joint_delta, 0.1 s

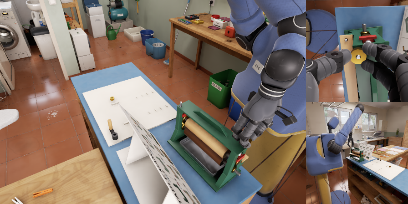R joints 142 -7 -105 117 -46 35 -148, 421 262 1114, 1 -1 -100, 99 16 1, 15, tips 0 -20 176, 15 18 178, -15 18 178. Torso joints 645. Base. Camera 830 580 1595, -21 -75 -62, -96 27 0

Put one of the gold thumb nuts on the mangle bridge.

R497498499502501496501485t500517493i500487495m500485494 B500500500
